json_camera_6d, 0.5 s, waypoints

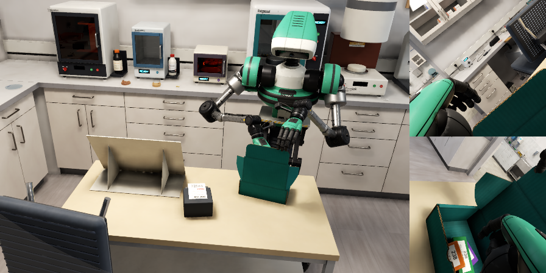R 283 139 1682, -2 94 34, 42 32 -85, 53, tips 15 -2 126, 15 90 126, 6 43 74, -10 40 66, -21 39 59. L 324 45 1497, -23 97 7, 44 4 90, 63, tips 15 -8 124, 21 -85 125, 4 -86 126, -12 -86 122, -27 -88 109. Base. Camera 1818, 3 -89 -45
{"right": {"position": [0.283, 0.139, 1.682], "rotation": [0.906, -0.125, 0.404, 0.423, 0.316, -0.849], "gripper": 0.053, "thumb": [0.015, -0.002, 0.126], "index": [0.015, 0.090, 0.126], "middle": [0.006, 0.043, 0.074], "ring": [-0.010, 0.040, 0.066], "little": [-0.021, 0.039, 0.059]}, "left": {"position": [0.324, 0.045, 1.497], "rotation": [-0.868, -0.242, 0.433, 0.437, 0.040, 0.899], "gripper": 0.063, "thumb": [0.015, -0.008, 0.124], "index": [0.021, -0.085, 0.125], "middle": [0.004, -0.086, 0.126], "ring": [-0.012, -0.086, 0.122], "little": [-0.027, -0.088, 0.109]}, "base": [0.000, 0.000, 0.000]}

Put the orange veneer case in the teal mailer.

{"right": {"position": [0.293, 0.154, 1.673], "rotation": [0.558, -0.338, 0.758, 0.830, 0.243, -0.503], "gripper": 0.041, "thumb": [0.015, 0.006, 0.125], "index": [0.015, 0.085, 0.125], "middle": [0.006, 0.043, 0.073], "ring": [-0.010, 0.040, 0.066], "little": [-0.021, 0.039, 0.060]}, "left": {"position": [0.324, 0.045, 1.497], "rotation": [-0.868, -0.243, 0.433, 0.437, 0.040, 0.899], "gripper": 0.063, "thumb": [0.015, -0.007, 0.124], "index": [0.021, -0.086, 0.125], "middle": [0.004, -0.086, 0.126], "ring": [-0.012, -0.086, 0.122], "little": [-0.027, -0.088, 0.109]}, "base": [0.000, 0.000, 0.000]}
